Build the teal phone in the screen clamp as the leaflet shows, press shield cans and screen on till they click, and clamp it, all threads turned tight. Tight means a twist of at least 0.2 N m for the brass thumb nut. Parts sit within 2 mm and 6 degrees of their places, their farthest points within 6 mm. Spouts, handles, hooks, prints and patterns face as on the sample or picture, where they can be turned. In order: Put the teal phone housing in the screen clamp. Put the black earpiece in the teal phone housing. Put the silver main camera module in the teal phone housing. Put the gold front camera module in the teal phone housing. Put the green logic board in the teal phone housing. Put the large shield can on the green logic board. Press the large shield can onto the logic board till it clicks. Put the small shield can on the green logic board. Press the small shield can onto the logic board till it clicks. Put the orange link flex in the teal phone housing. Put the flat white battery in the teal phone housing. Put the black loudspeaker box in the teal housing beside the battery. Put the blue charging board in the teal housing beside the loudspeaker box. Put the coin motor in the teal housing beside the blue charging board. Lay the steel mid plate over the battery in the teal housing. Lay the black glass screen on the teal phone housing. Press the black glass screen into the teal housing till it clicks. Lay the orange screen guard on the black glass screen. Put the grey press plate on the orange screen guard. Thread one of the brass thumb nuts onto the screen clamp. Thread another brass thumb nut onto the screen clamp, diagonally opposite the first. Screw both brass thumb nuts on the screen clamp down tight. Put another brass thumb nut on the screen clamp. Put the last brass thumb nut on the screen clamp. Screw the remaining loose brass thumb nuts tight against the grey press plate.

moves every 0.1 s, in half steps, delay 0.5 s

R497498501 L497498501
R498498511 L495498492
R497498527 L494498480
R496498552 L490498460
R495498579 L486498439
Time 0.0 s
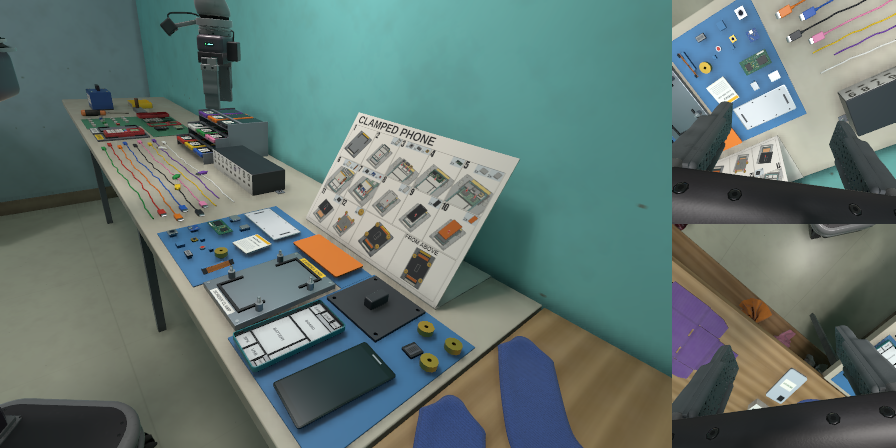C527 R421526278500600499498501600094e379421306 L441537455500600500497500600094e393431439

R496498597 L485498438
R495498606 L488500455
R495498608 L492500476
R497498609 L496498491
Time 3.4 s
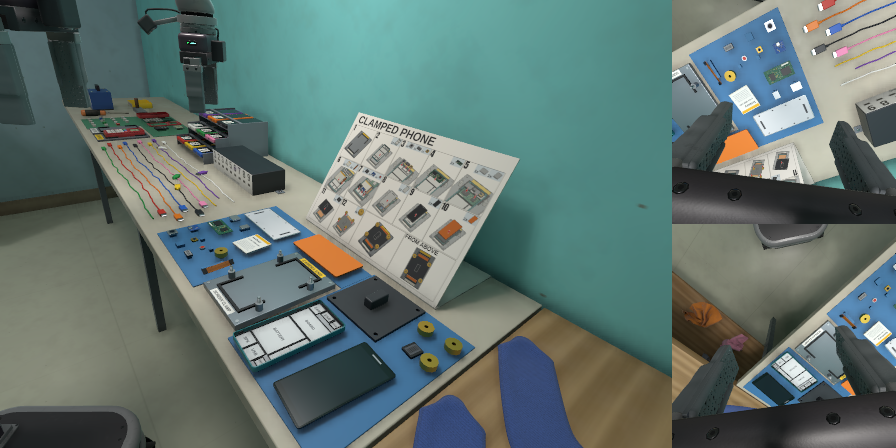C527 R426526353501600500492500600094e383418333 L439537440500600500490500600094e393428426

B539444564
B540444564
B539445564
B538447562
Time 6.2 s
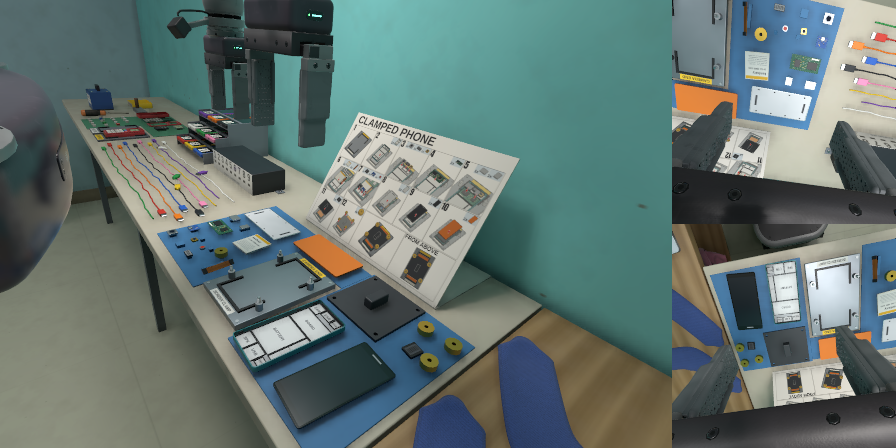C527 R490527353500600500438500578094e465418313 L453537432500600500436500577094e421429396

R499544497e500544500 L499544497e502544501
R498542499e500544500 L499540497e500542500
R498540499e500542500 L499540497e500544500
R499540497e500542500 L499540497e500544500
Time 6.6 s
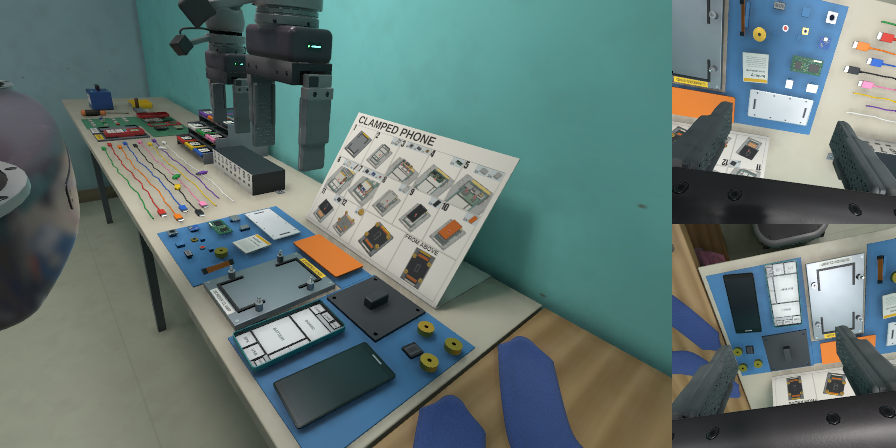C527 R490535353500600500438500578094e465426314 L452546432500600500436500577094e422437397

R499540497e500542500 L499540497e500542500
R499542497e500542500 L498540499e502542501
R498540499e500542500 L498540499e502542501
R498538499e500542500 L499540497e500542500
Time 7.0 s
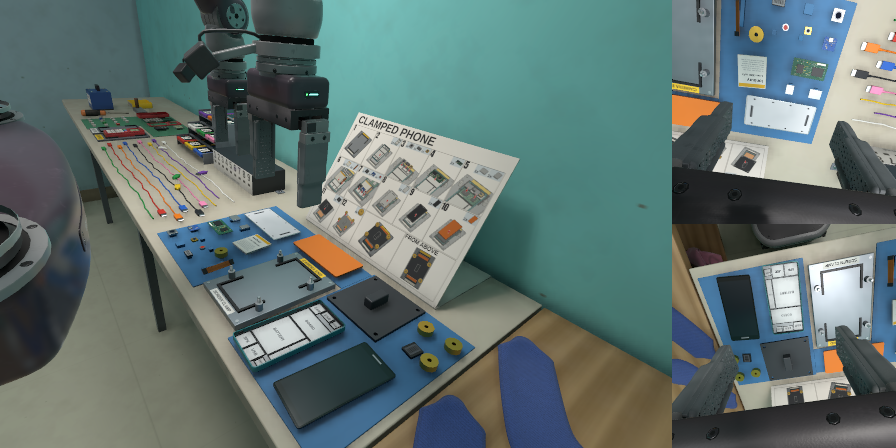C527 R490545353500600500438500578094e465436314 L453556432500600500436500577094e422447397

R499536497e498540499 L499538497e498542499
R499538497e500542500 L498538499e498542499
R499540497e500542500 L498538499e500542500
R498542499e500542500 L499540497e500542500
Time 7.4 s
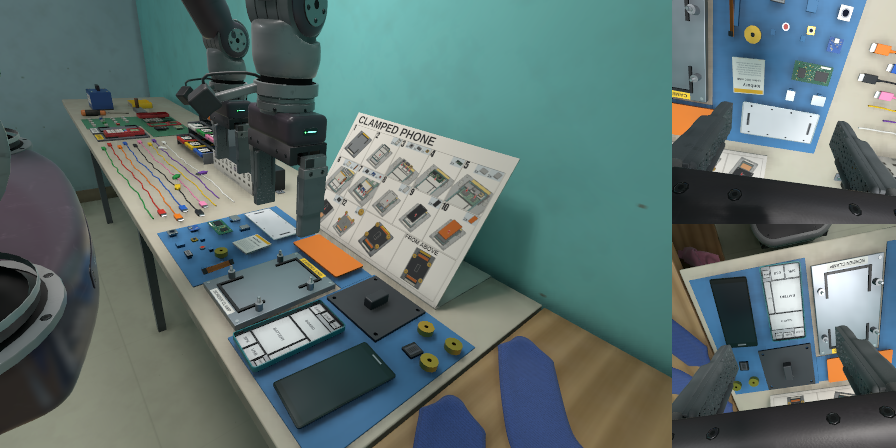C527 R490554353500600500438500578094e465443314 L452564432500600500436500577094e422454397

R498538499e498542499 L499538497e500540500
R499530497e496538495 L499530497e498536496
R499518497e497526493 L498518499e496526495
hold
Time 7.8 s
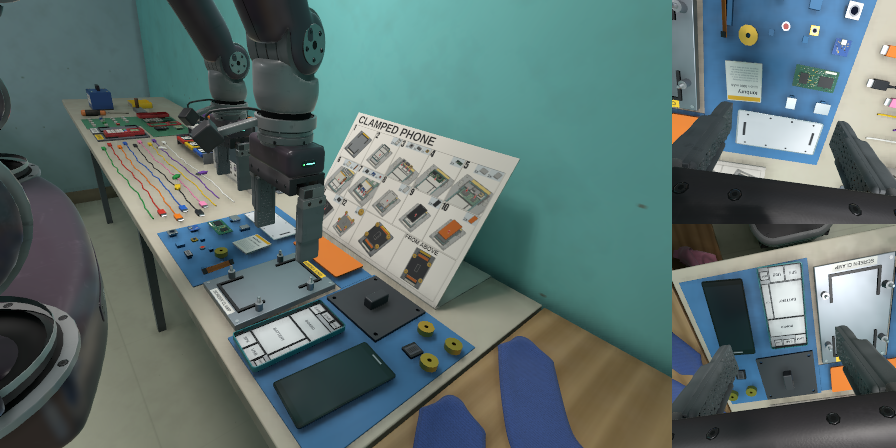C527 R490562353500600500438500578094e465452314 L452573432500600500436500577094e422463397

hold
hold
hold
hold
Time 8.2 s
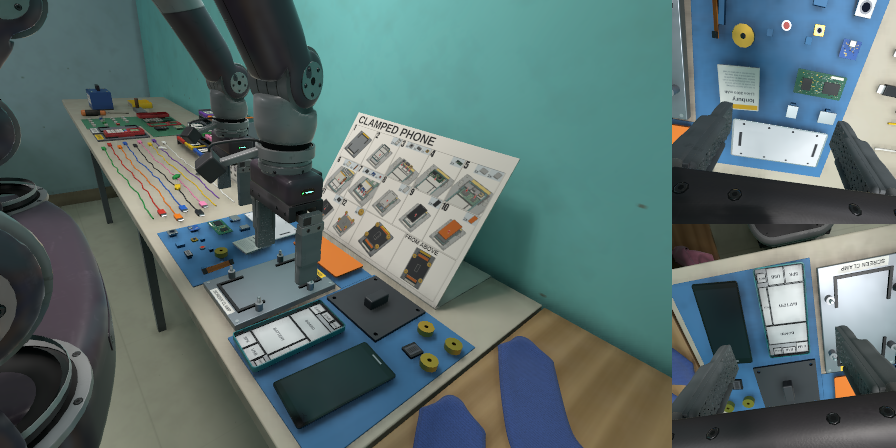C527 R490570353500600500438500578094e464462313 L452581432500600500436500577094e421473396

R505498503500504500500 L491492487
R510500506500508500494 L483484475500500500460
R510520506500508500500 L466486453500500500460
R510544504 L450490433500500500460
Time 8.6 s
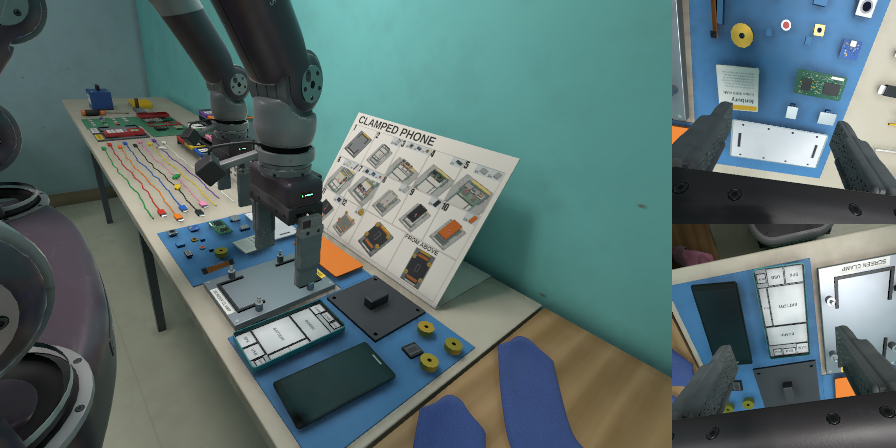C527 R490570353500600500438500578094e464462313 L452581432500600500436500577094e421473396

R504558500501502498500 L440500422500500500478
R503558499501502498500 L439510421
R500558500 L449526435
R500558500 L463542450
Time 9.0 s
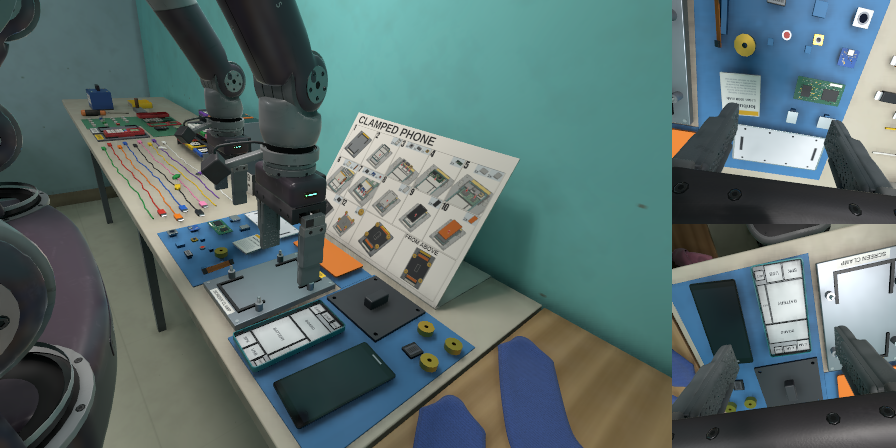C527 R492572354500600500441500581088e466463315 L449579427500600500436500577054e418469392

R500560500 L475550465
R501558498 L482550477
R499548497 L488550485500502500500
R498538496 L493550489
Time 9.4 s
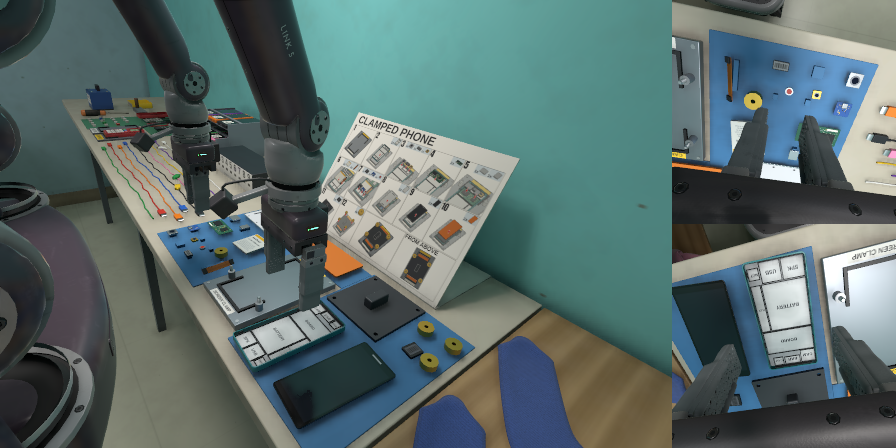C527 R493585355500600500442501582088e471470323 L437582412501600501436500577032e412465385

R498520499 L495542492
L498532496
L498518499
hold
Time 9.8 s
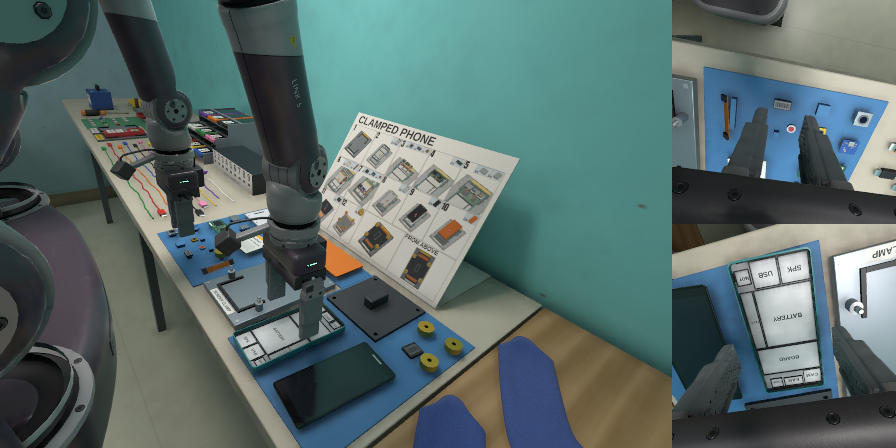C527 R493597355500600500442500582088e476477330 L433593407500600500437500578032e417470389

hold
hold
R499506497
R499514497
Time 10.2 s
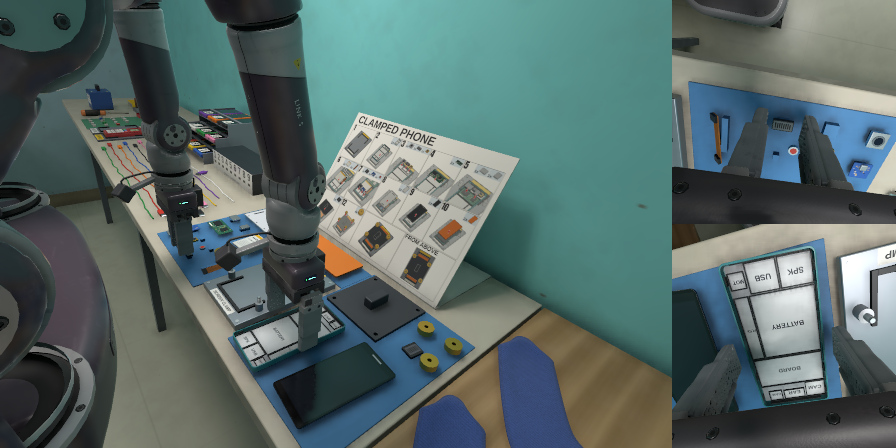C527 R493600355500600500442500581088e477479332 L433600406500600500437500578032e421475393

R498516499
R498514499
R498508499
hold
hold
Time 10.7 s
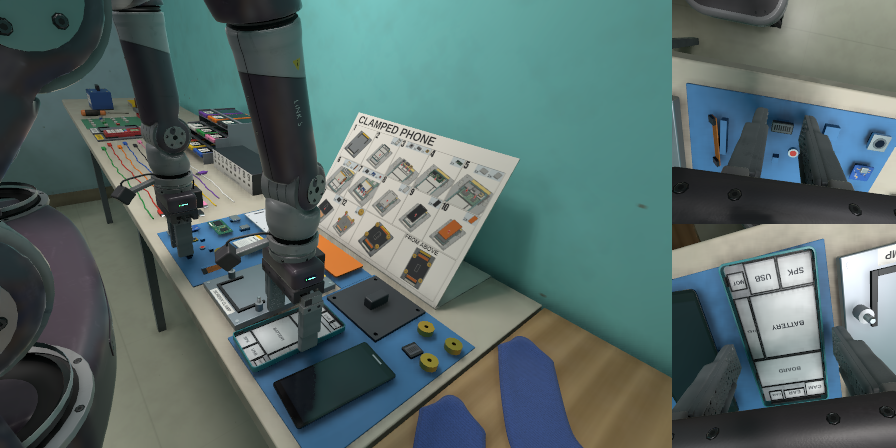C527 R493601355500600500442500581088e477480332 L432601406500600500437500578032e421475393

R499498497502500501484
hold
hold
hold
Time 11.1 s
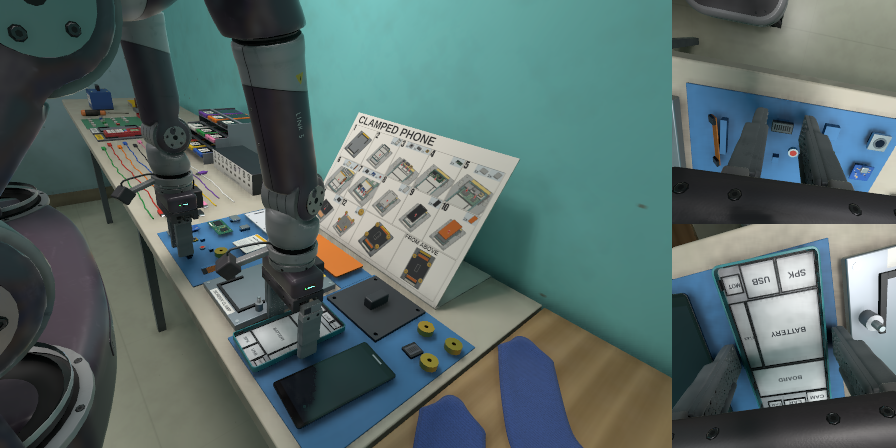C527 R493604355500600500442500581088e478482333 L432601406500600500437500578032e421475393

R498496499
R500484500
R497466505
R488446526
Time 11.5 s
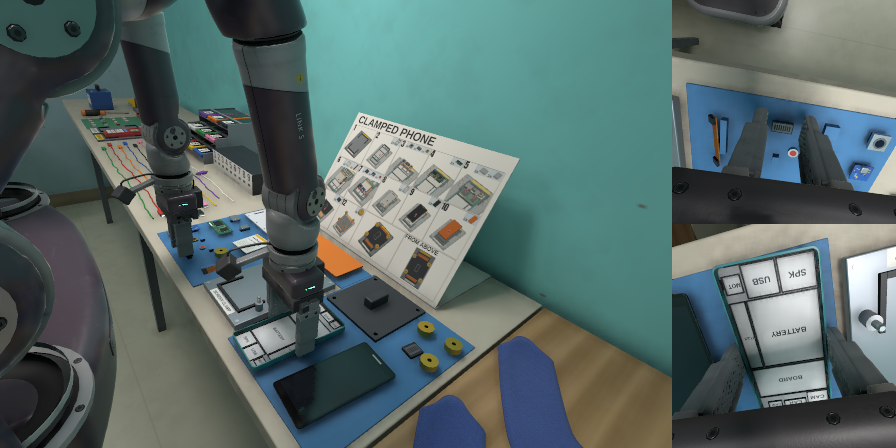C527 R493604355500600501442500581077e478482333 L432601406500600500437500578032e421475393

R477436552500498500500
R466450576500496500500
R462476590500496500500
R461502591500496500500
R464518584502496501500
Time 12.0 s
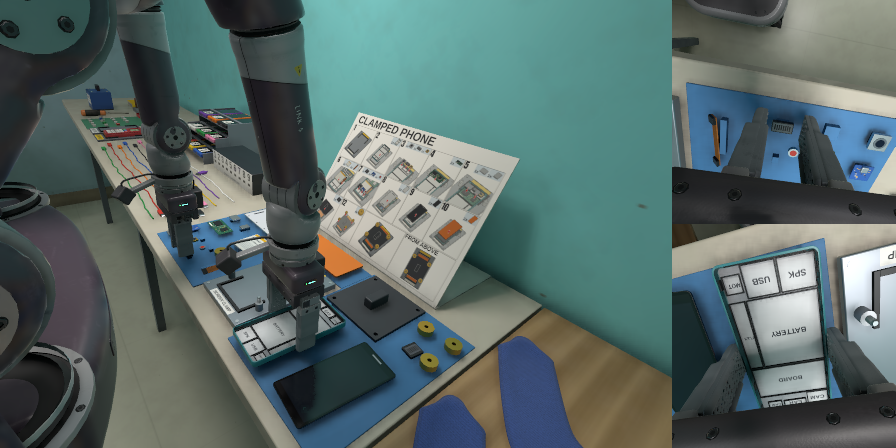C527 R492599356500600501442500582077e475477331 L433601406500600500437500578032e421475393

R472532563502496501500
R482540540 L499498497
R489540521
R495536508
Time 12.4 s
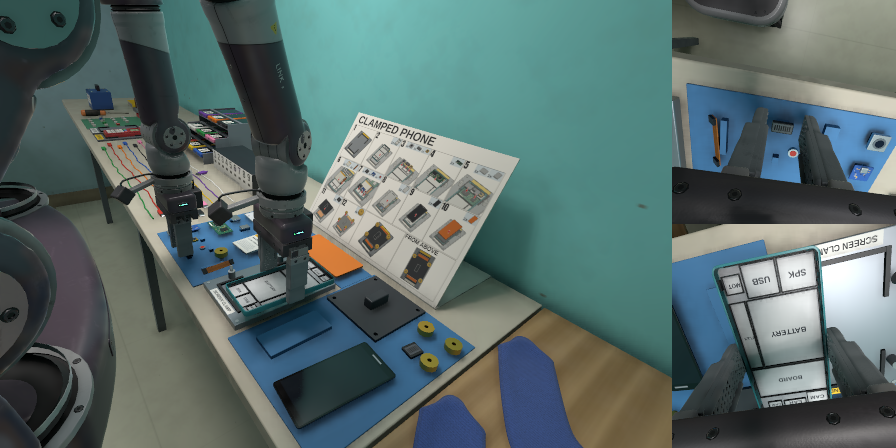C527 R486590373501600500440501580077e468478337 L432601406500600500437500578032e421475393

R497522501
hold
hold
hold
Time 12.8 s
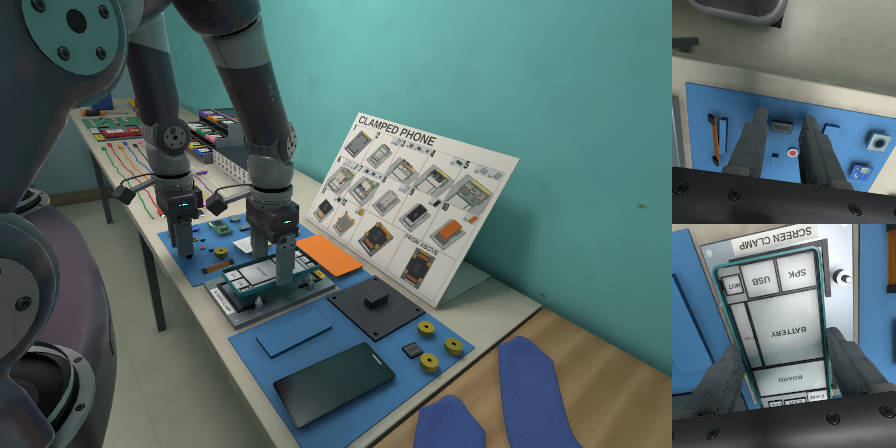C527 R481598386501600500439501579077e466487345 L432601406500600500437500578032e421475393

hold
R501502498
R499504497502498501500
R499506497
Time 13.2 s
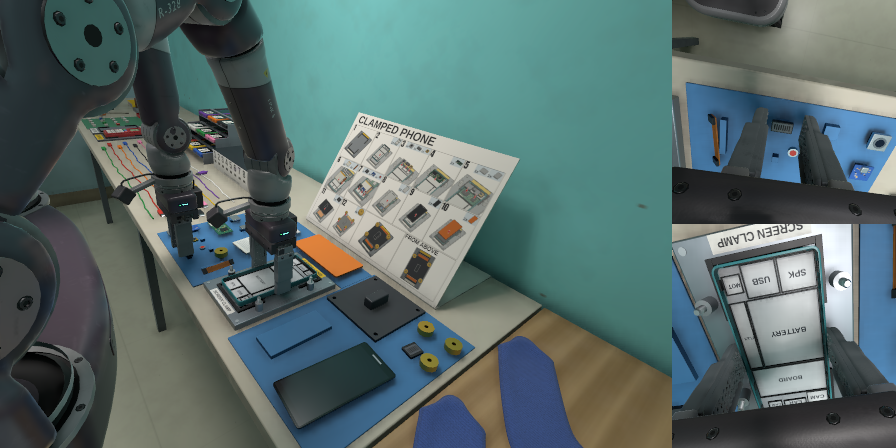C527 R480602386500600500438500579077e466489347 L432601406500600500437500578032e421475393

R499506497
hold
hold
hold
R501500498500500500510 L501504498
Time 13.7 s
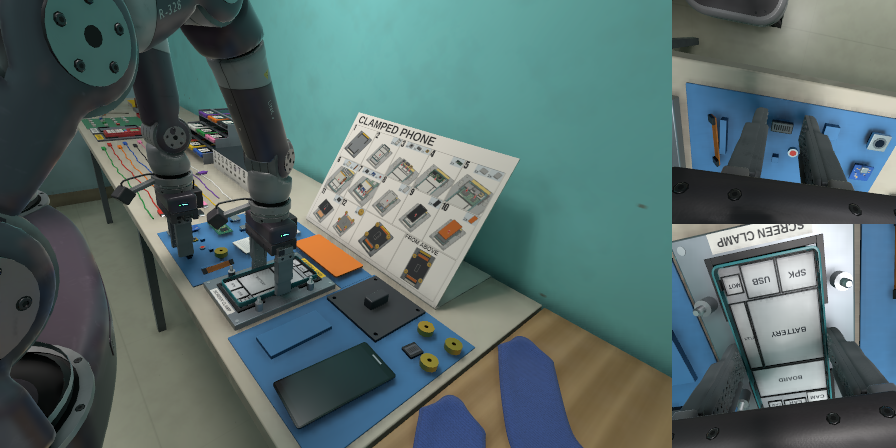C527 R480602386500600500438500578077e467489347 L432601406500600500437500578032e421475393

R501500498500500500509 L501510498
L501512498
L501512498
hold
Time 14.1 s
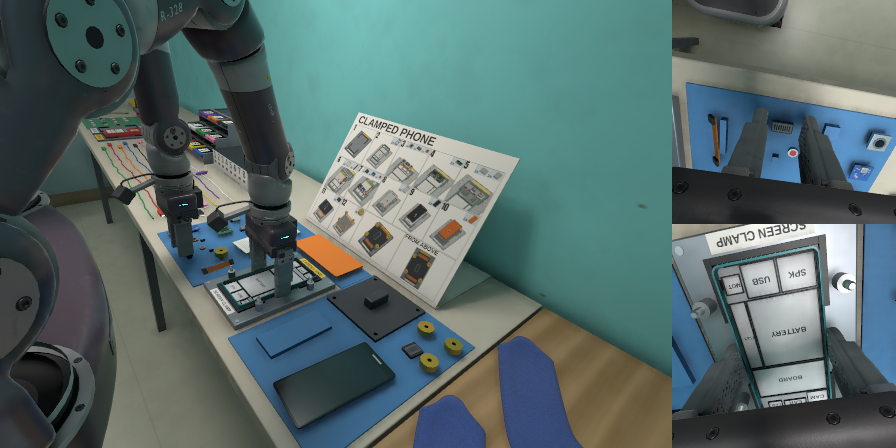C527 R480603386500600500438500578077e467490347 L432601406500600500437500578032e421475393

R499496497 L499500497500500500486
R500480496
R505462492500498500500
R523444472501492498500
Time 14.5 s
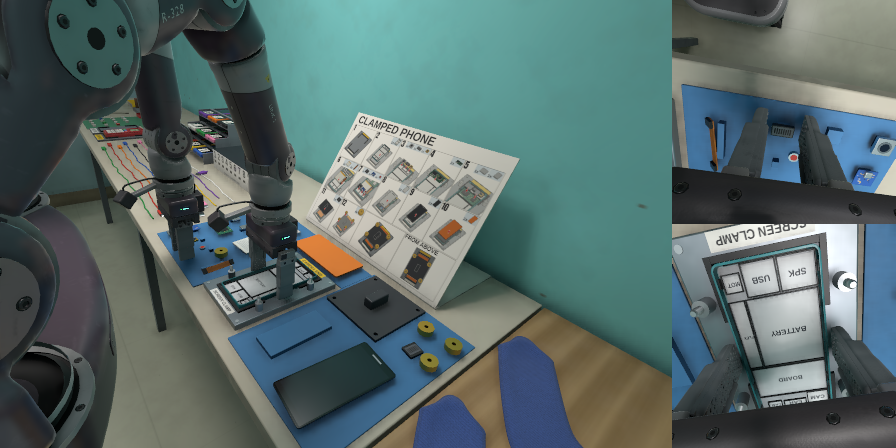C527 R480603386500600500438500578086e467490347 L433604406500600500437500578032e423478395

R540438447500486500500
R556452431500482500500 L499498497500500500496
R566472421500478500500
R571488417498476499500 L504486498
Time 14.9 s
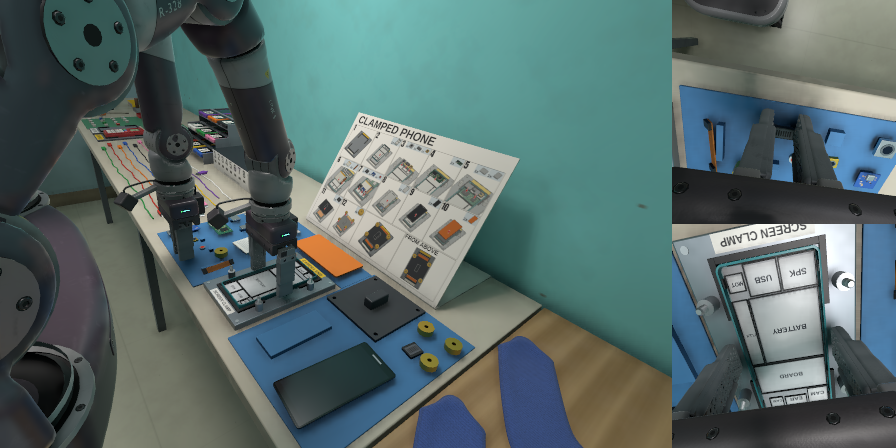C527 R481599386500600501437500578086e467487345 L433604406500600500437500578021e423478395

R571496415498474499500 L511470498
R571500415498474499500 L536458495
R570502416498476499500 L564456489
R563506424498478499500 L585466485
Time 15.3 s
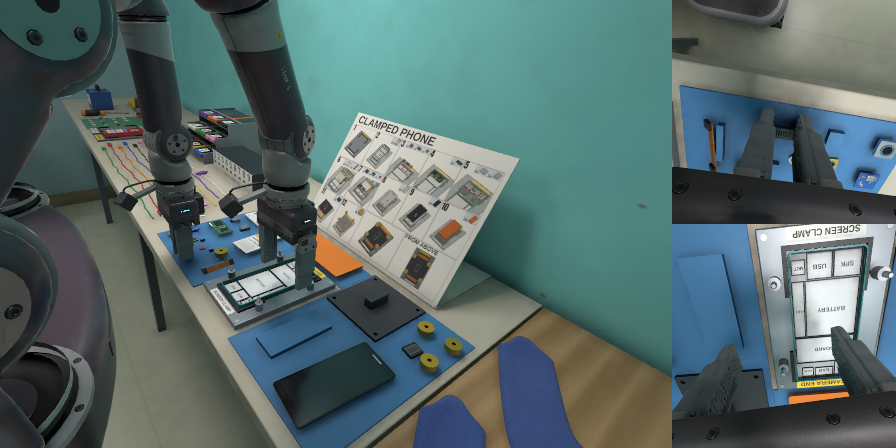C527 R492590372500600502428499569086e472477334 L433604406500600500437500578021e423478395

R552510436498482499500 L596482483
R536516454498488499500 L601492483
R523518472498492499500 L600496485
R510512485 L600498485
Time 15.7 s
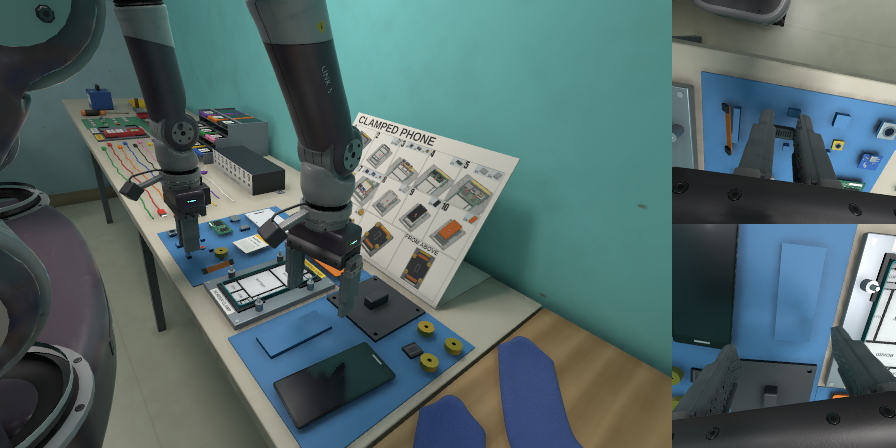C527 R507589355500600501416499554086e480475324 L440596405500600500437500578021e423473389

L600502485
L596506483
R498498499 L591510484
L577514487
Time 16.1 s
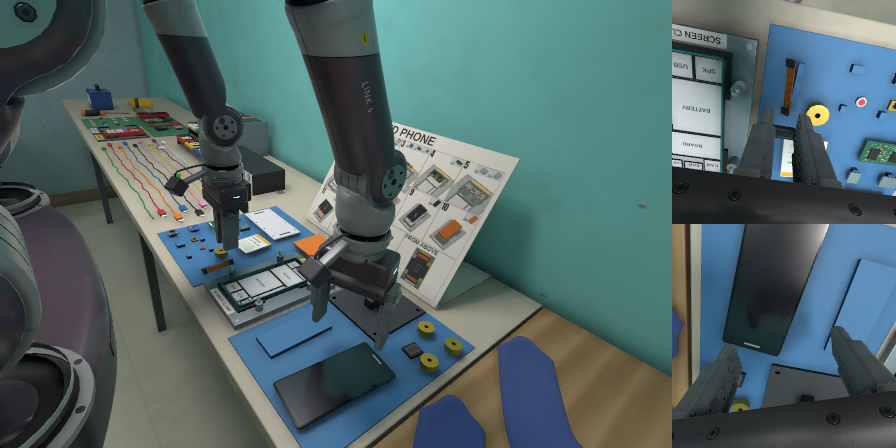C527 R515593344500600501411499546086e487477320 L462593401499600500437499578021e432475384

L558520491
L536526495
L517526496
L506516499
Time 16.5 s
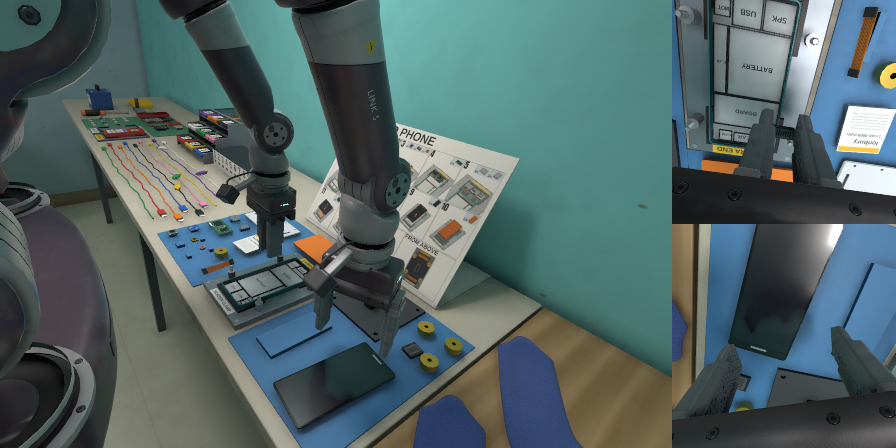C527 R516593344500600500411500545086e487477320 L483594398499600500437499578021e443482381

R498498499
L498500499
hold
hold
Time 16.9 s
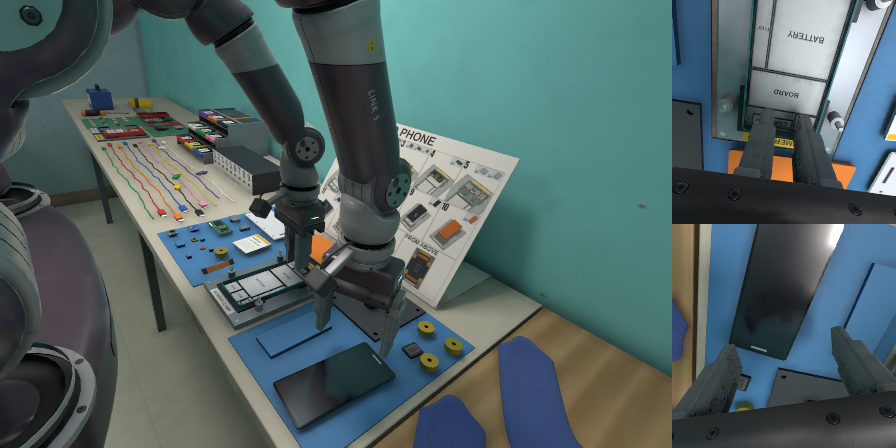C527 R516593344500600500411500545086e487477320 L491599397500600500437500578021e448488381

hold
hold
hold
R497498501
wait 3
L497502501
L499506502
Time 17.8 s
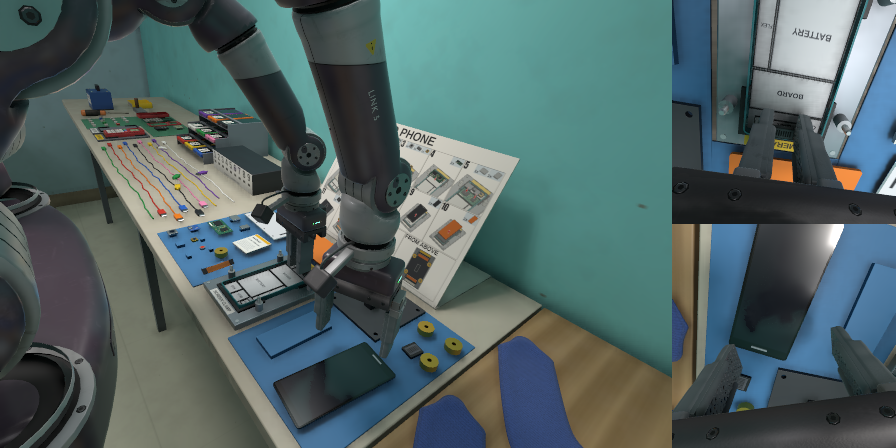C527 R516593344500600500411500545086e487477320 L492600397500600500437500578021e449490381

L499508502
L498508499
hold
L498500499500498500510
L498498499500498500505
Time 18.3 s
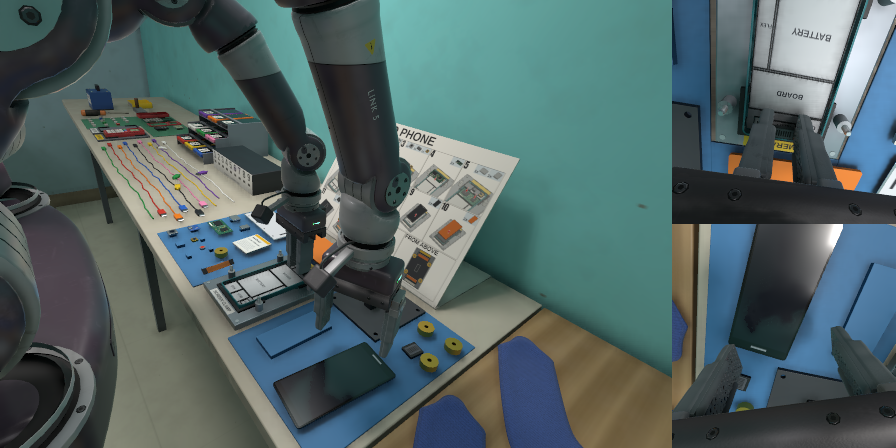C527 R516593344500600500411500545086e487477320 L492601397500600500437500578021e449490381

L497496501
L494482501
L488468504500494500500
L466458512500480500500
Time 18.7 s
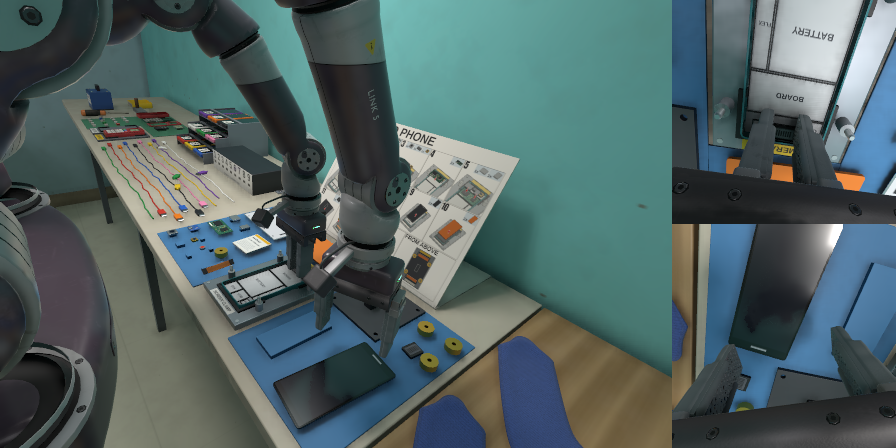C527 R516593344500600500411500545086e487477320 L492603397500600500437500577031e450491381

L444456521500466500504
L427468529500458500500
L420482532500454500500
L418492533500450500500
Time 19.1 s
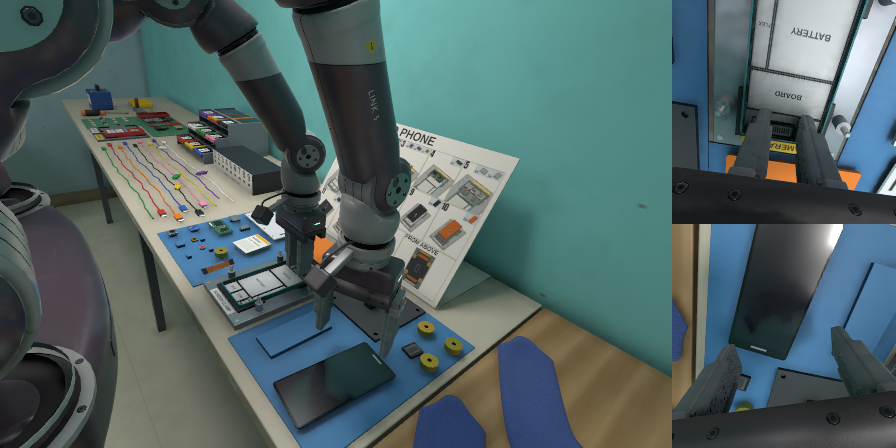C527 R516593344500600500411500545086e487477320 L491599397500600500435500576026e448488381

L418498533500450500500
L418500533501450503500
L418500533501450503500
L415500534501450503500
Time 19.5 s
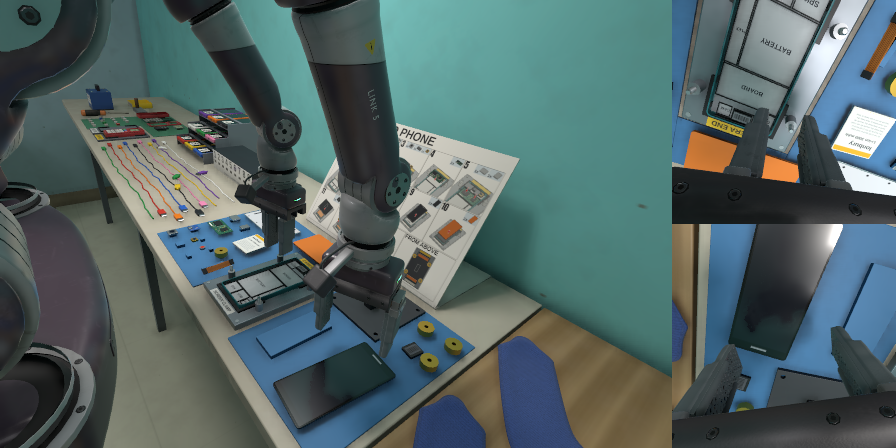C527 R516593344500600500411500545086e487477320 L477592403501600500416501554030e438480384

L416498535502450501500
L418498533500450500500
L416500532500450500500
L418500533501450503500
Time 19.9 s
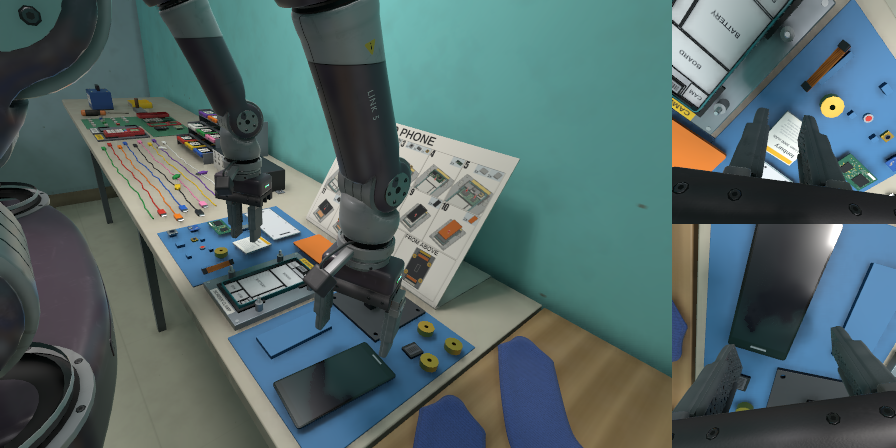C527 R516593344500600500411500545086e487477320 L460592410501600500402501520030e429476389

L418502533501450503500
L419506531501452503500
L424510530502454501500
L437518524502462501500
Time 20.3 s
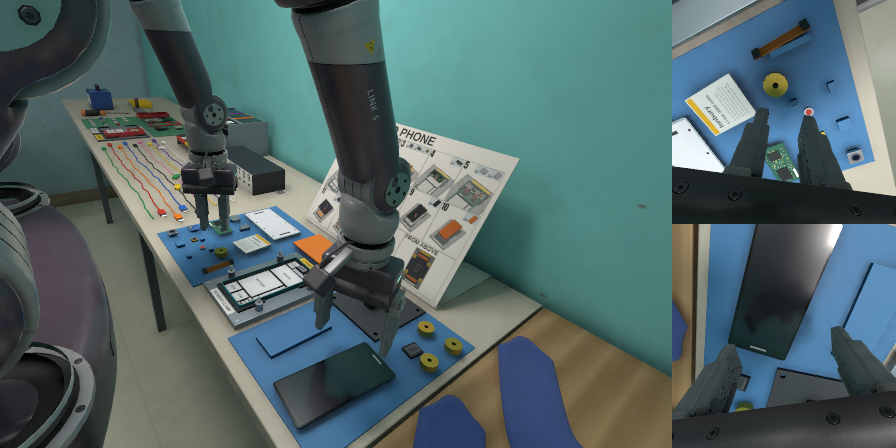C527 R516593344500600500411500545086e487477320 L442592418501600500401501483030e419473394

L453524518501472503500
L469528511501484503500
L484528506502492501500
L493516500
